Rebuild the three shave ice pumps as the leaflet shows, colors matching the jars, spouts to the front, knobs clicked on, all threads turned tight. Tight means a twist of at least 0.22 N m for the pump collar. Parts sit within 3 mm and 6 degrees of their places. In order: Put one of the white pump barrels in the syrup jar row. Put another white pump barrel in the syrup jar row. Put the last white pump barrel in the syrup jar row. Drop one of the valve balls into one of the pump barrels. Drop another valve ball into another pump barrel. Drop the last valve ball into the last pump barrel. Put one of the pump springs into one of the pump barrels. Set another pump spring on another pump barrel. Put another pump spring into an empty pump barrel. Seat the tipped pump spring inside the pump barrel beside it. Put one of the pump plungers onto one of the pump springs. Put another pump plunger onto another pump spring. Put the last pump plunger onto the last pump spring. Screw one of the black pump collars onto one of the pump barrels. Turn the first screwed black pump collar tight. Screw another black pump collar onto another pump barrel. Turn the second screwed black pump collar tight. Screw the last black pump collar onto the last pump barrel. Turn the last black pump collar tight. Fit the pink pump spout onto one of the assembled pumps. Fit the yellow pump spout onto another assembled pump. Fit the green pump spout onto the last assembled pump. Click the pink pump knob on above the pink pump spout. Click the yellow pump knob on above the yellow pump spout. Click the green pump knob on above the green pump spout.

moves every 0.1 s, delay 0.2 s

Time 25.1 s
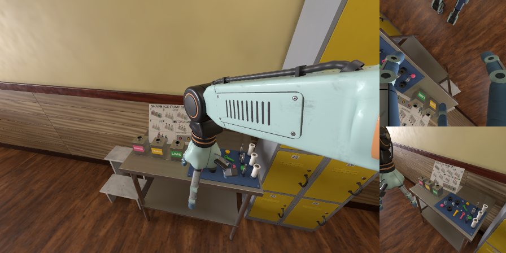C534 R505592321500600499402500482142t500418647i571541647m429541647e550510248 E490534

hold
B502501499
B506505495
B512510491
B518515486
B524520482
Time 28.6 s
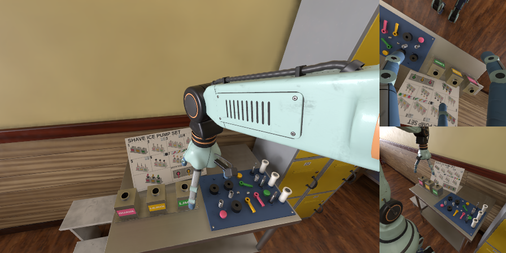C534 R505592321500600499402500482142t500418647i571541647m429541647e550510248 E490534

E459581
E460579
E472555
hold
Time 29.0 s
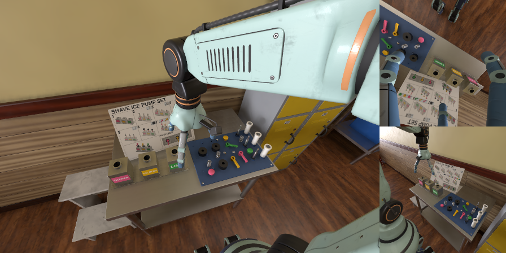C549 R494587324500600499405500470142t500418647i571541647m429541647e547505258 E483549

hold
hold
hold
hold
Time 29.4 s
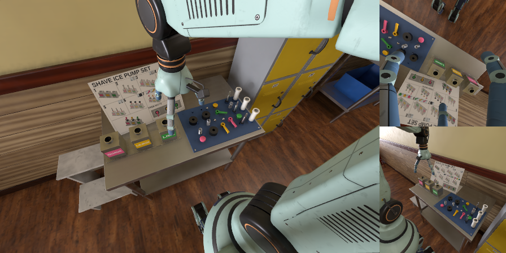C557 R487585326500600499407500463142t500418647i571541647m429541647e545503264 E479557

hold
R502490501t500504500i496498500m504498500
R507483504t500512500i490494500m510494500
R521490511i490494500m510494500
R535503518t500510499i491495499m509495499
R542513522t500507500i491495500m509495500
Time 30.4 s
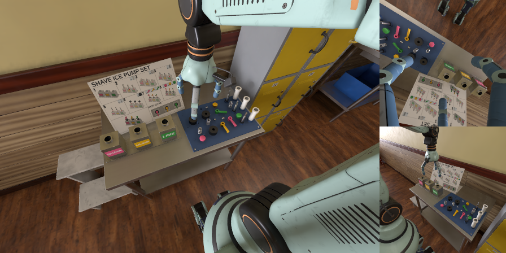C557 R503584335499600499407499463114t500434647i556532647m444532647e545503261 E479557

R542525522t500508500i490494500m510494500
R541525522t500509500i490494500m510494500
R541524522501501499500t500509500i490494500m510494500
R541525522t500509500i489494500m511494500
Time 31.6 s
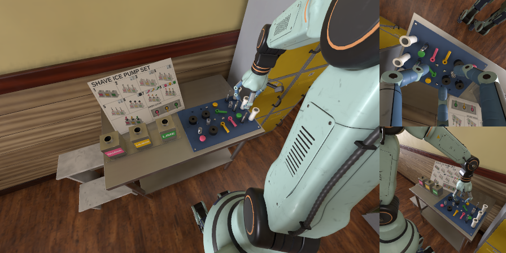C557 R560617365499600499407499464042t500466646i523513645m477513645e546510292 E479557

R539528522
R536529519t500492503
R532529517
R521526511501501499500
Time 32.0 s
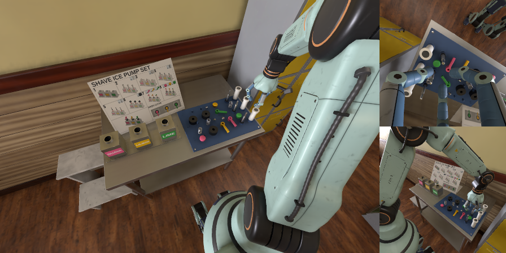C557 R578629375499600499407499464039t500470646i523513645m477513645e555518306 E479557

R510520505
R503511502
hold
hold
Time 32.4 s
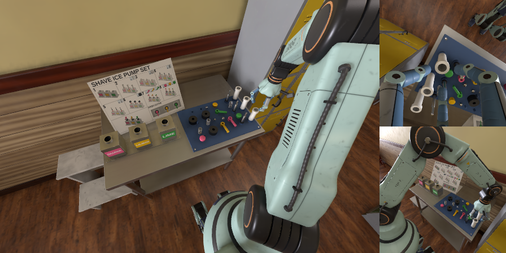C557 R587640379500600499406499465049t500467647i528516647m472516647e561525315 E479557

hold
R499508500
R499516500
R499520501
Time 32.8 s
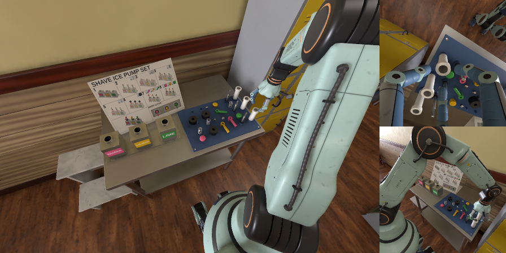C557 R587641380500600500406500465049t500467647i528516647m472516647e561526315 E479557

R499519501t500506500i496498500m504498500
R500514500
R500509500t500506500i496498500m504498500
R500504500t500506500i496498500m504498500
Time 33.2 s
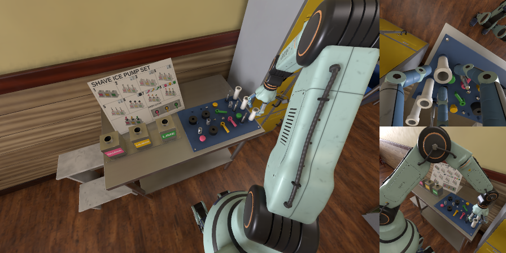C557 R587649380500600499406500465046t500470647i527515647m473515647e562529319 E479557

R500502500t500505500i496498500m504498500
Rt500506500i496498500m504498500
Rt500506500i496498500m504498500
Rt500501500i496497500m501500500
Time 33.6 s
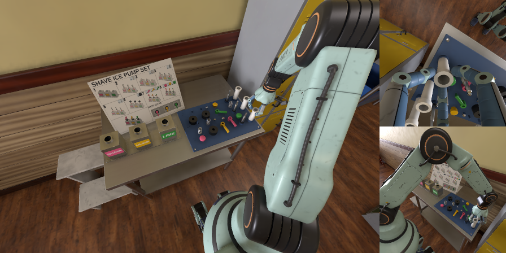C557 R587651380500600500406500465034t500477647i522513647m478513647e562530320 E479557

Rt500503498i496497498m505497498
R500499500t500508496i490494495m511493495
R500491500t500512495i486492493m515491493
R499481499t500510496i489494495m512493495
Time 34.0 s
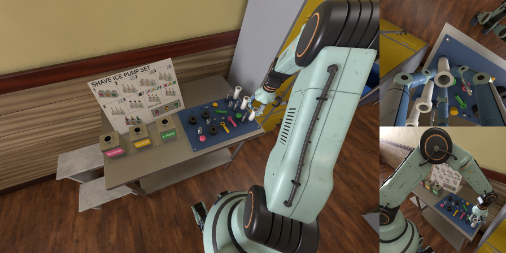C557 R587651380500600500406500465032t500478647i521512647m478513647e562530320 E479557

R496468498t500509496
R491457498i489494495
R482454496t500509496i488494495m512492494
R472458493t500510496i487493494m514491494
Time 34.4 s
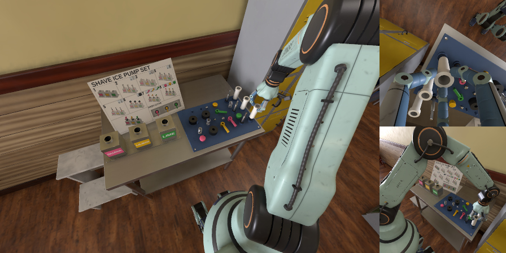C557 R586640379500600500406500465029t500480646i520511646m479512646e560526316 E479557

R462467490t500512495i485492493m515490492
R455475488i484492492m516490491
R452482488
R450488488m516490492
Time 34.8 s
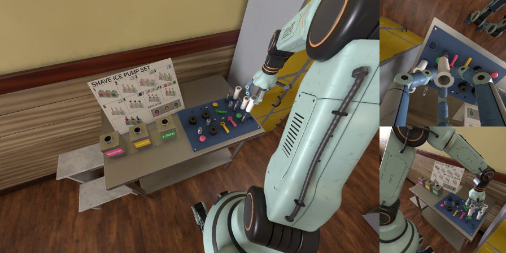C557 R572623376501600500406500465029t500480646i520511646m479512646e553517305 E479557

R449493487
R449495486
R448496487
R448497487
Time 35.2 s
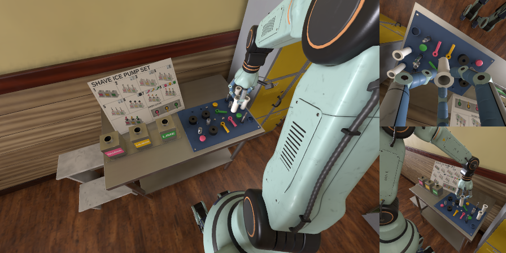C557 R553619371501600500406501465029t500480646i520511646m479512646e545512296 E479557

R449497487
R448496487
R449496487
R448497487
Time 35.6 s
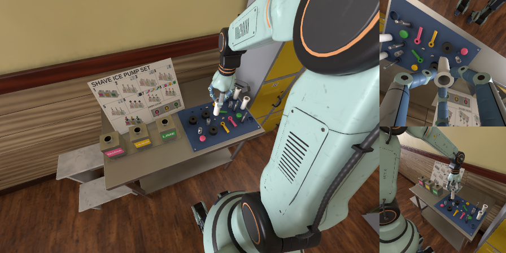C557 R527617364501600500406501465029t500480646i520511646m479512646e539510290 E479557

R448497487
R448497487
R448497488
R448496488
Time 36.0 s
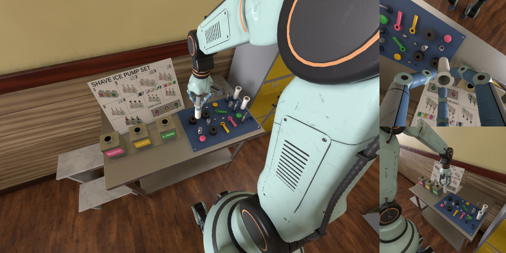C557 R504615358501600500406501465029t500480646i520511646m479512646e534509288 E479557

R448496487
R449497487
R448497487
R448497487
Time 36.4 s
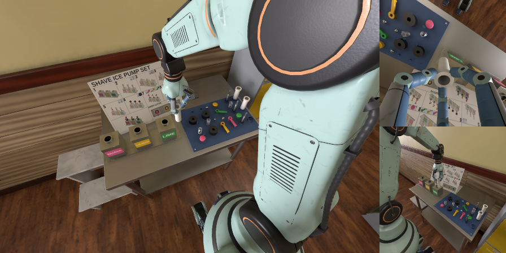C557 R484614353501600500406501465029t500480646i520511646m479512646e527511289 E479557

R448496487
R448496487
R449497487
R449497487
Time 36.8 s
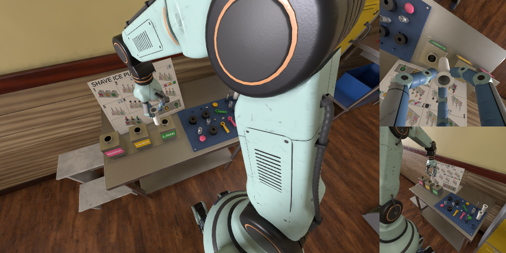C557 R458612346501600500406501465029t500480646i520511646m479512646e518514291 E479557

R448497487
R448497487
R448498487
R449499487
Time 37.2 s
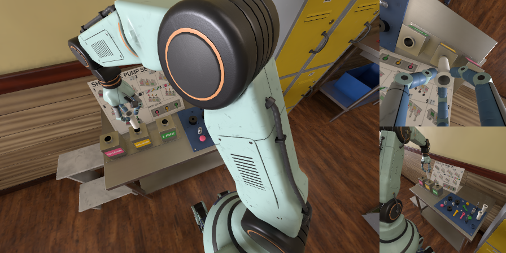C557 R439611341501600500406501465029t500480646i520511646m479512646e506521293 E479557

R449501487
R451504488
R462510491
R475514494
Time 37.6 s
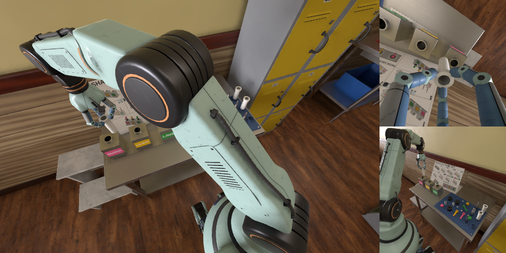C557 R416610335501600500406501465029t500480646i520511646m479512646e490532294 E479557

R487511497
R496506499
R500502500500500501500
hold
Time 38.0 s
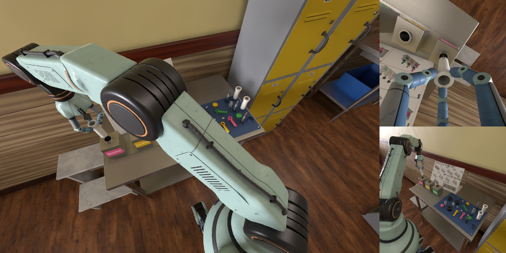C557 R403615331501600500406501465029t500480646i520511646m479512646e481542294 E479557

hold
hold
R501505500500505500500
R502511500500510500500
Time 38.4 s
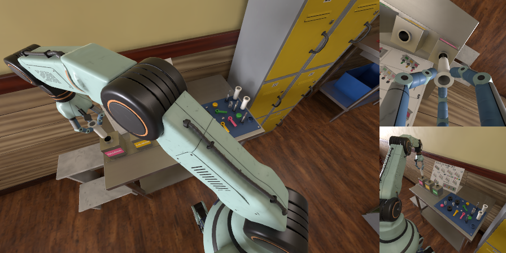C557 R403616331500600500406500465029t500480646i520511646m479512646e481541294 E479557

R501513500500511500500
R500512500500511500500
R500511500500511501500
R500512500500511500500
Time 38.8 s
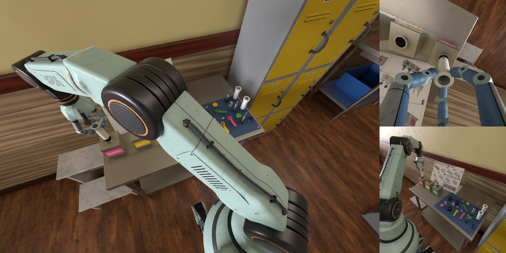C557 R404620331500600500402500478029t500480646i520511646m479512646e481542294 E479557

R500517499500511500500
R500524499500511500500
R500532500500510500500
R500537500500509500500
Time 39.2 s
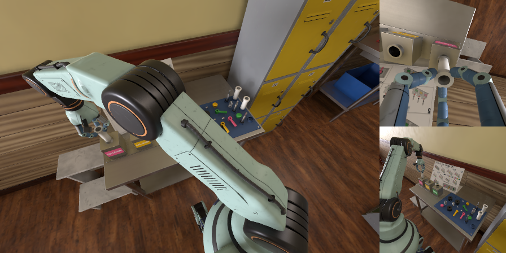C557 R404627331500600500400500495029t500480646i520511646m479512646e480543295 E479557

R500532500500506500500
R500523500t500510496i488495495m512493495
R500513499t500503499i496498499m504498499
R500505500t500499500i501500500m499500500
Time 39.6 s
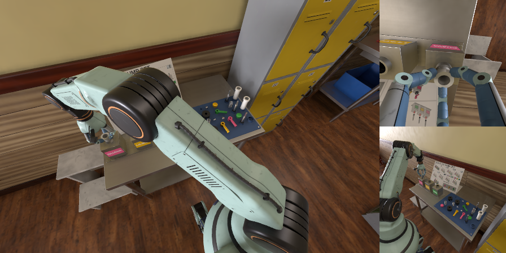C557 R404641331501600499400501506029t500480646i520511646m479512646e478547296 E479557

R500501500t500497500i503501500m498501500
Rt500495500i504502500m496502500
Rt500488500i509505500m491505500
Rt500490500i506504500m493504500
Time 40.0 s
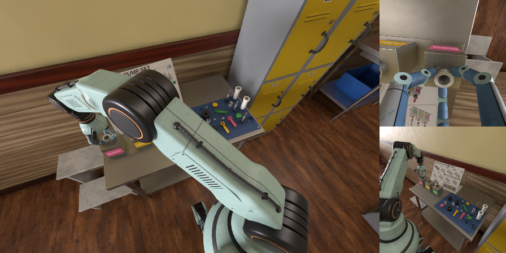C557 R404643331500600500400500506034t500477647i522512646m477513647e477549297 E479557

Rt500494500m497502500
hold
R501494500
R503485501
